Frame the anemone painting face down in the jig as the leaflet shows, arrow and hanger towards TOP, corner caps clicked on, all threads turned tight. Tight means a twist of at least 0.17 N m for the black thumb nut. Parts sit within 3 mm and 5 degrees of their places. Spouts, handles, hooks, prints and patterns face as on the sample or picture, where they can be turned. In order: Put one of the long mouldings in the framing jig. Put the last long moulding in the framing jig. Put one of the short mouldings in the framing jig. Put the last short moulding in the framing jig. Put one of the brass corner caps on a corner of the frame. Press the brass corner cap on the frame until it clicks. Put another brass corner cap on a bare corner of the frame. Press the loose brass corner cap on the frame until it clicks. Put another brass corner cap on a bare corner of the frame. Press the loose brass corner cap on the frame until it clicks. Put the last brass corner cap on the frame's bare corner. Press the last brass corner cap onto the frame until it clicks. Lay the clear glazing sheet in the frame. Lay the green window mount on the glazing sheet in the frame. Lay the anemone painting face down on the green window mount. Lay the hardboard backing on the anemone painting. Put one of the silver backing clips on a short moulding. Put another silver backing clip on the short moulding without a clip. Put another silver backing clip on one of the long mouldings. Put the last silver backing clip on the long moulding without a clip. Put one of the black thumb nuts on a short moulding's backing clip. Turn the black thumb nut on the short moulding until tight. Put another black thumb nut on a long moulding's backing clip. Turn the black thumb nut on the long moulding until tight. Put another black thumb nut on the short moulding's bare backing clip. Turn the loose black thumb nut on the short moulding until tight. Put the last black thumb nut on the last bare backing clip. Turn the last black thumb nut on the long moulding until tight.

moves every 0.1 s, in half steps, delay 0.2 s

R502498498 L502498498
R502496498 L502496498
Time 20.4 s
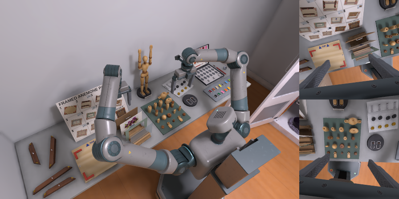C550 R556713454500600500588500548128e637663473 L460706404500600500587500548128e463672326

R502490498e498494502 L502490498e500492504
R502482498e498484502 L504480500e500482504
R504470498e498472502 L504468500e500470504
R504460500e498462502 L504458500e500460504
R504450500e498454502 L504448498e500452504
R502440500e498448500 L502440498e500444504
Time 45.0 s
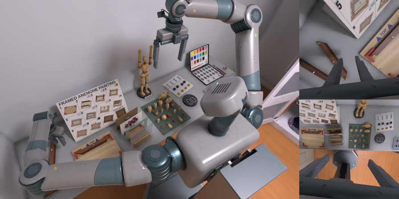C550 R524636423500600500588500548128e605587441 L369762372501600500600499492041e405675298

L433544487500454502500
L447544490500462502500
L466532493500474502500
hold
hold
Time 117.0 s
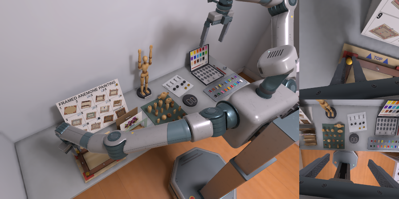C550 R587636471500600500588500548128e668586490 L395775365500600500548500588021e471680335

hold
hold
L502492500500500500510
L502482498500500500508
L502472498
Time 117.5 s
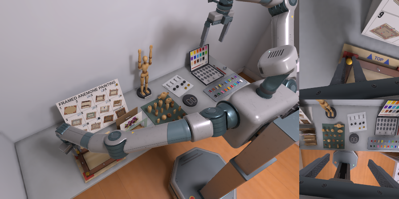C550 R587636471500600500588500548128e668586490 L395776365500600500548500588021e471680336

L504466498
hold
L504486500500500500471
L504504500
L502518500
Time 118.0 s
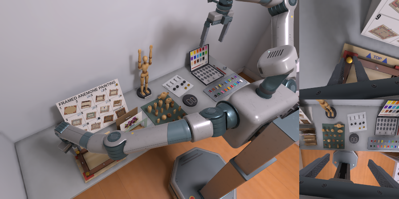C550 R587636471500600500588500548128e668586490 L395772365500600500548500588029e471678334

L502526498
L504528498
L504528498
hold
hold
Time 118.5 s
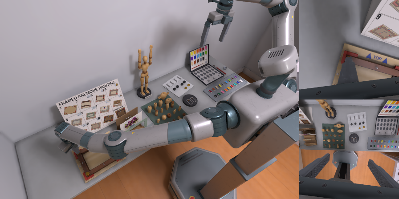C550 R587636471500600500588500548128e668586490 L395773365500600501548499588000e471679335

hold
hold
L504506498
L504482500498500500510
L510448505498500500506
L519414513
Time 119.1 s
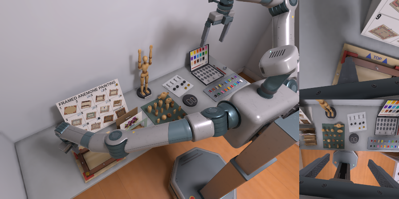C550 R587636471500600500588500548128e667586490 L395773365500600501548500588000e471680336

L542386527
L563378545500500500518
L576380556
L580384562500500498517
L579386564
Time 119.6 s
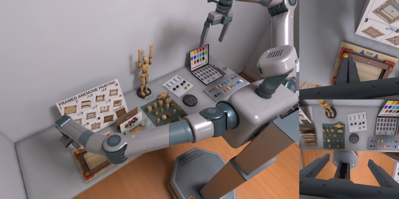C550 R587636471500600500588500548128e668586490 L400759369499600500548501588011e472672327

L583390566502500498506
L591396571
L599408576500500500503
L606428582
L612448589
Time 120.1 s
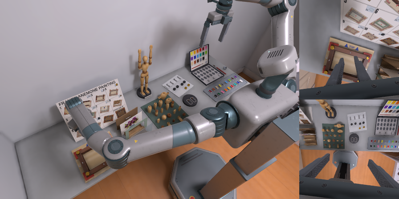C550 R586636471501600500588500548128e668586490 L415738382500600500548500588034e474666320

L617468593e488500527
L619482595e485502537
L621492595e485504545
L623496596
L623498596
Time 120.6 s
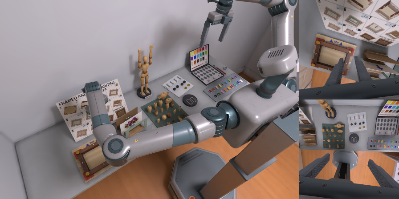C550 R587636471501600500588500548128e668586490 L436728399499600500548501588037e473665322

L623498596
L621498595
L621498595
L621498595
L621498593e488512605
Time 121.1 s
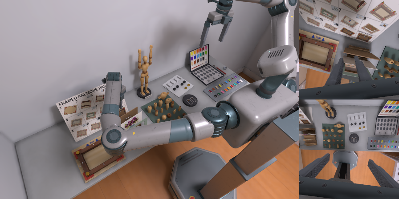C550 R587636471500600500588500548128e668586490 L459728418499600499548501588037e470667334

L621498593
L621498595
L621498595
L621498595
L621498595
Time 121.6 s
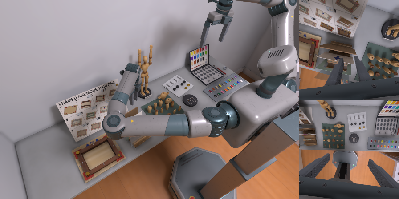C550 R587636471501600500588500548128e668586490 L481728437499600499548501588037e467670354

L621498595e520510634
L621498595e526506634
L621496593
L621496595
L621496595
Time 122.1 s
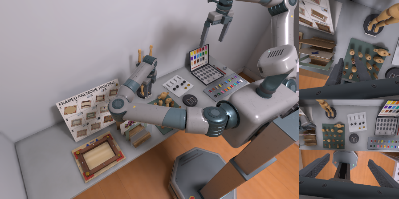C550 R587636471501600500588500548128e668586490 L504728456500600499548501588037e470672380

L621498595
L621498595
L621498595
L621498593e579502622
L621502593e583498617
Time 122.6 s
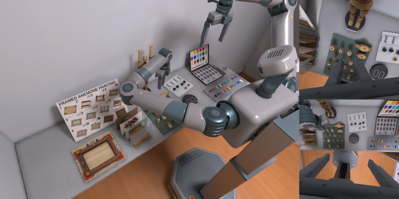C550 R587636471500600500588500548128e668586490 L527728475500600499548501588037e479674407

L619510593
L616528591
L612546589
L604566580
L597584573
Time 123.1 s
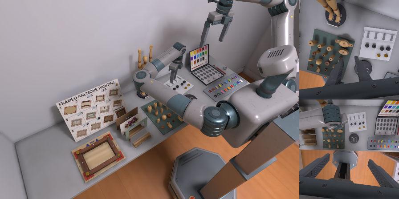C550 R587636471500600500588500548128e668586490 L550729494500600499548501588037e496674430

L589598569
L583606564
L581610564e595556547
L580612562e599556544
L576610562e599552538
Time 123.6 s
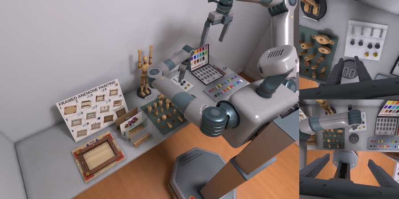C550 R587636471500600500588500548128e668586490 L568745509500600499548501588037e514683445

L572606558e602550534
L563590549
L547570538
L528544522
L513522511
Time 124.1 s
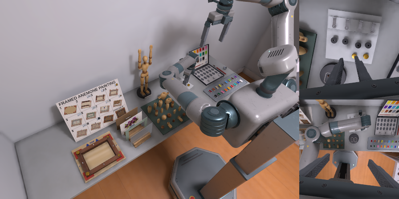C550 R587636471500600500588500548128e668586490 L583766521500600499548501588037e534692453

hold
hold
hold
hold
hold
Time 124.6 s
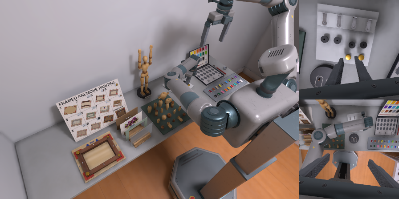C550 R587636471500600500588500548128e668586490 L587772525500600500548501588037e540695455

hold
L496498494
hold
hold
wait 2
L498514496
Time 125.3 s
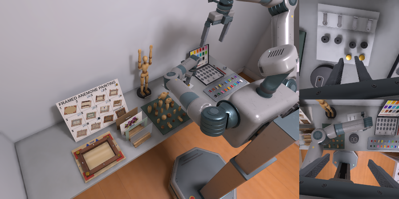C550 R587636471500600499588500548128e668586490 L587772524500600500548500588037e539695454

L498528496500500500497
L496542496
L496542496502500500493
L496538498
L498532496
L500520498
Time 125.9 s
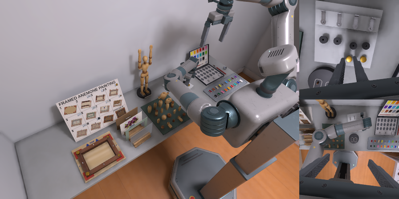C550 R587636471500600499588500548128e668586490 L586777524500600499548501588027e540698454

L500510498500500500500
hold
hold
hold
L500502498500500500474
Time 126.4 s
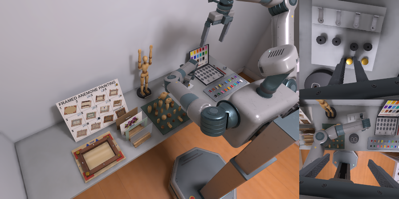C550 R587636471500600500588500548128e668586490 L586781524500600500548500588026e541700453

hold
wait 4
L500478498
L498452496
L487416483e460456501
L474394468e438446495
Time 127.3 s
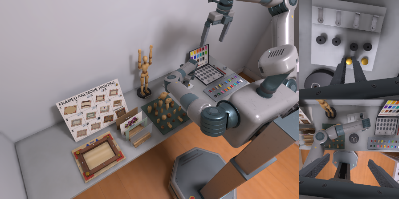C550 R587636471500600500588500548128e668586490 L586781524500600500548500588021e541700453

L460382447e415446482
L447382434e406446473
L440382423
L436384419
L436384417
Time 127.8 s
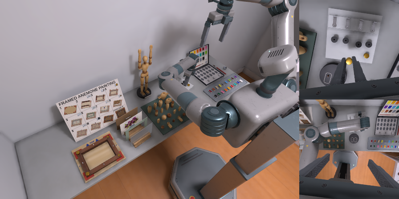C550 R587636471500600499588500548128e668586490 L581763518500600501548499588021e528691451

L434386417
L432390413
L429400408e414450441
L421414400e409456429
L416432393e408462419
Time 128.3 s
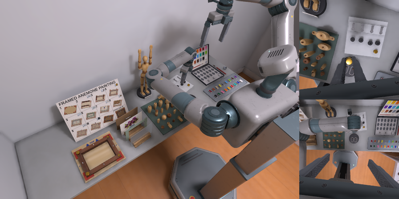C550 R587636471500600499588500548128e668586490 L569741503500600501548499588021e510681442

L410452387
L407470383
L405484381
L405492379
L405498379
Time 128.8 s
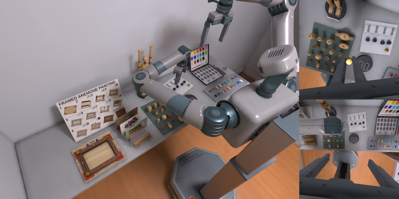C550 R587636471500600499588500548128e668586490 L553728482500600501548499588021e491675425

L405498379
L405500379
L405500379
L407498381
L407498381
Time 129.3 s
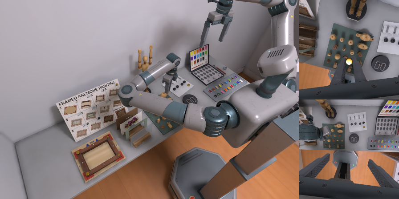C550 R587636471500600499588500548128e668586490 L534727459500600501548499588021e476675399

L407498381
L407498381
L407496381
L409498381
L409498381
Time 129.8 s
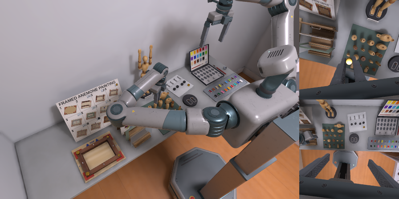C550 R587636471500600499588500548128e668586490 L515727436500600501548499588021e468673367

L407498381
L407496383
L407498381
L407506383
L409518383
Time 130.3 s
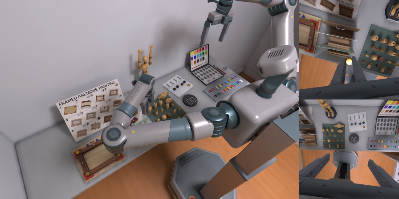C550 R587636471500600500588500548128e668586490 L497728413500600500548500588021e470668332

L412536387
L416554391e552472396
L421574400e548474415
L429588408e539482437
L432600413
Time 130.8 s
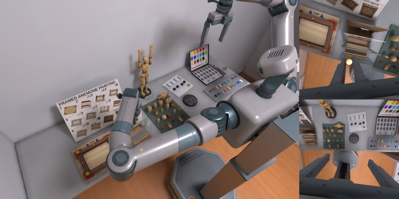C550 R587636471500600500588500548128e668586490 L479732390501600500548500588021e481660306

L436604417
L438606419
L442602423
L451586434
L462566449
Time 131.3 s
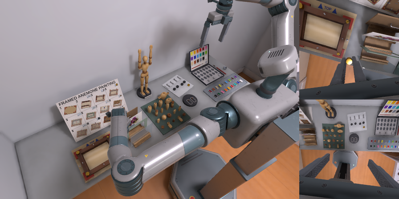C550 R587636471500600500588500548128e668586490 L466752374501600500548500588021e487657296

L476540468
hold
hold
hold
L502498498
